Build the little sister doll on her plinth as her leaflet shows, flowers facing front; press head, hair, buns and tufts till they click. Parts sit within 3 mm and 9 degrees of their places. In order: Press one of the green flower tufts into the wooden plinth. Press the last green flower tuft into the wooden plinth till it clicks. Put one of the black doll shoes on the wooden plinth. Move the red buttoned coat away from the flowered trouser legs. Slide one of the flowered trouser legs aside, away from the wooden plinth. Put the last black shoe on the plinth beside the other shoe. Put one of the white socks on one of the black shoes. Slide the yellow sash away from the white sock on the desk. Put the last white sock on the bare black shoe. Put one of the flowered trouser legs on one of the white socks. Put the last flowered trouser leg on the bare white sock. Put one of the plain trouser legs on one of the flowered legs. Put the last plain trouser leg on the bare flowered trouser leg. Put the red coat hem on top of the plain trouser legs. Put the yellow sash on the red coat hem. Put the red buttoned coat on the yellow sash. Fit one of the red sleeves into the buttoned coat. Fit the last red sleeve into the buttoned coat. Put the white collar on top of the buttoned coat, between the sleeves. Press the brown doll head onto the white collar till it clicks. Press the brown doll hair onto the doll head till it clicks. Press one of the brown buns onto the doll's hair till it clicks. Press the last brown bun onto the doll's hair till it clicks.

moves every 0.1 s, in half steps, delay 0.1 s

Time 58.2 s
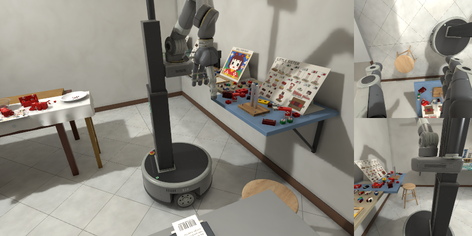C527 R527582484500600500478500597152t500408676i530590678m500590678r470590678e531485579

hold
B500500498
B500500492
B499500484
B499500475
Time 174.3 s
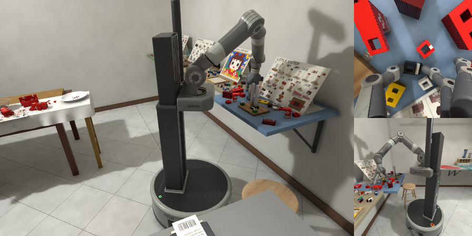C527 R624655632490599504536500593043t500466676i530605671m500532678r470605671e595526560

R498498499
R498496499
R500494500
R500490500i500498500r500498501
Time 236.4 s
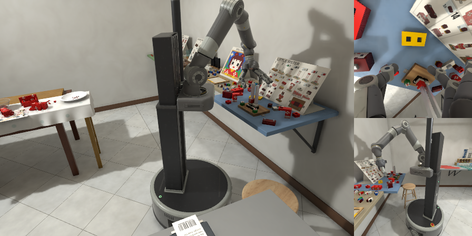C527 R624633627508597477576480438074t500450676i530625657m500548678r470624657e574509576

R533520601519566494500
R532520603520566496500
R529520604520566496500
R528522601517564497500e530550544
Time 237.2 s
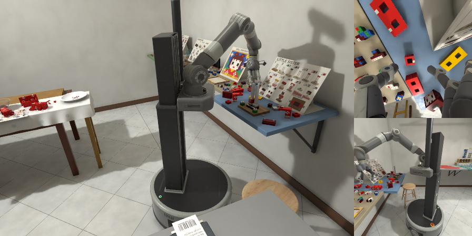C527 R636643669499600498492498400074t500450676i530625657m500548678r470624657e588530596

R502504501
hold
hold
R500520500t500504500m500496500
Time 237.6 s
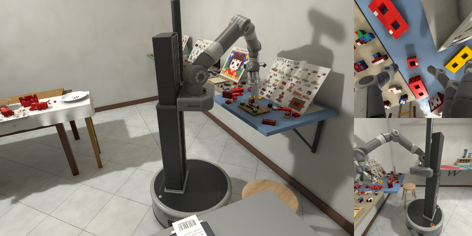C527 R637645670500600499490499401074t500450676i530625657m500548678r470624657e589531597

R500538500501500498500t500512500m500488500
R500542500t500512500m500488500
R500532500t500512500m500488500
R501520498t500512500m500488500
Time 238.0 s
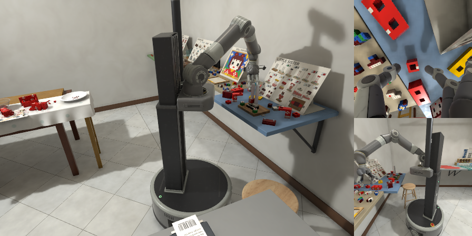C527 R637651671500600500490500401057t500458676i530625657m500539678r470624657e591533598

R501508498t500512500m500488500
Rt500512500m500487500
Rt500502499m500497499
R500500500t500504499i500497503m500493498r500497503
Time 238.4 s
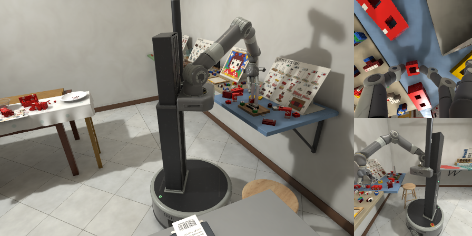C527 R637654670500600500490500401031t500471676i530625657m500525678r470624657e591535599

Rt500507498i500493506m500489496r500493506
Rt500509498i500493506m500487496r500493506
Ri500492506m500487496r500492506
Rt500509498i500492506r500492506
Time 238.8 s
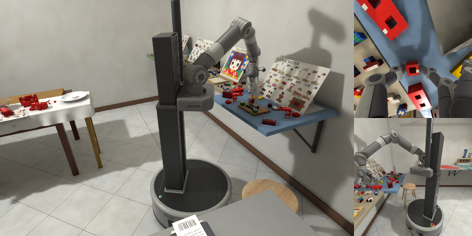C527 R637654671500600500490500401027t500473676i530619662m500524678r470619662e591535599

Ri500492506r500492506
R500492500i500492505r500492505
R499480497i500492505r500492505
R496456494500504500500i500492505r500492505
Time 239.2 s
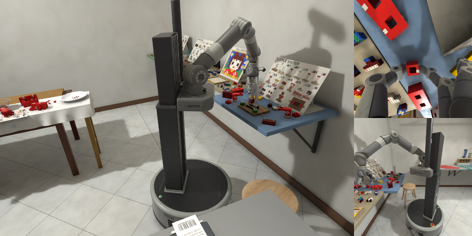C527 R637654671500600500490500401027t500473676i530610669m500524678r470610669e591534598

R495436484500510500500i500492505r500492504
R485432454500532500500e471442459
R474438422500554500500
R467440404499564502500t500508497i500499500r500495502
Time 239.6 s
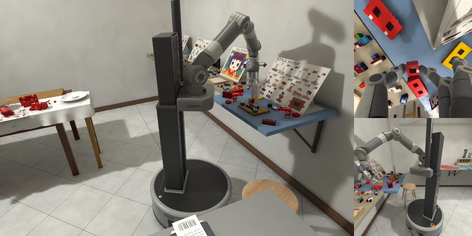C527 R635642666501600500478500402027t500473676i530601674m500524678r470600674e586525593

R467442399501566503500
R470444398499564502500
R473444395499560502500i500497501
R477444397499554502500
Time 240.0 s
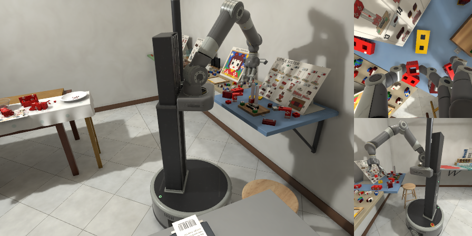C527 R628629644501600501435501424027t500473676i530599674m500524678r470595676e572508580

R482444395498546504500i500496501
R488444394498538504500
R492444394497532501500
R493446392497528501500
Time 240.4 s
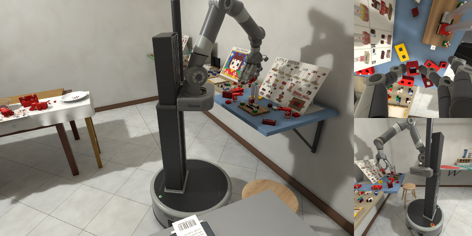C527 R624617621501600501412501452027t500473675i530595676m500524678r470595676e555498570

R493450392499526502500
R487456391499526502500
R482462391499528502500
R479476394499528502500
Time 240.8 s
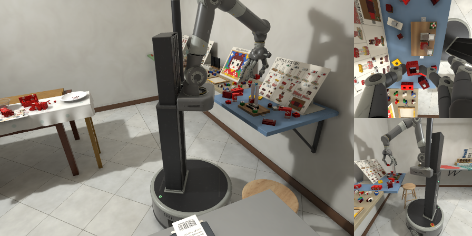C527 R622606598501600501404501472027t500473675i530594676m500524678r470595676e539493563

R480494405498526504500
R487516440
R496530480497504501500
R500522500
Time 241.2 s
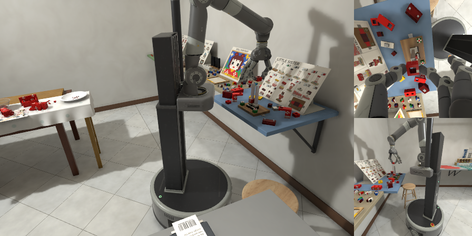C527 R618604579500600501401500489027t500473675i530594676m500524678r470595676e530492561

R501508503
hold
hold
R501502498500490500500
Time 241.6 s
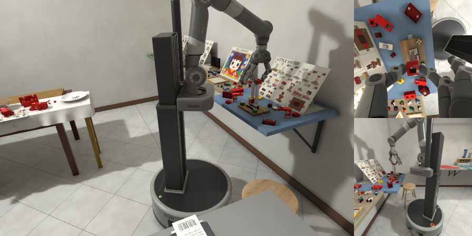C527 R618607579500600500401500489027t500473675i530594676m500524678r470595676e532492561

R500502496499482497500
R499504497
R500508500500496500500
R502514501
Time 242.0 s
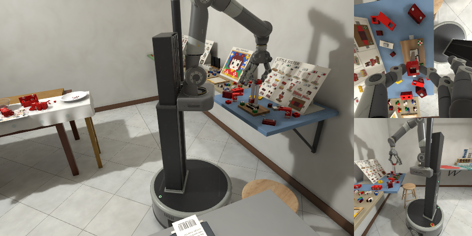C527 R618608578501600500402501481027t500473675i530594676m500524678r470595676e532492561

R503518499
R500520500
R500524500
R500540500
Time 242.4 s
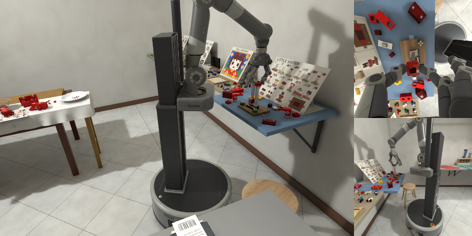C527 R618612578501600500402501481027t500473675i530594676m500524678r470595676e534492561

R500554500503500499500
R501554498511500501500
R500546496519500503500
R501540494527500504500
